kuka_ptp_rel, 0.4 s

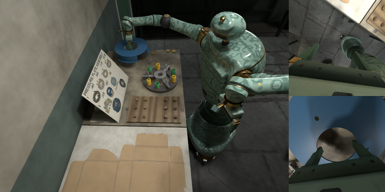R joints 115 52 -104 47 -119 113 -31, 590 -531 100, -1 1 -100, -21 -98 0, 94. L joints 43 136 -14 134 164 -96 50, 286 377 220, 0 0 -100, 0 -100 0, 110. Torso joints 237. Base. Camera 678 750 925, -7 -65 -75, -97 21 -8

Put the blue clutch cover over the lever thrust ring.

R: GRIP(109.8)
SET_base({forward -11.8, left 3.5, turn_left -1.33})
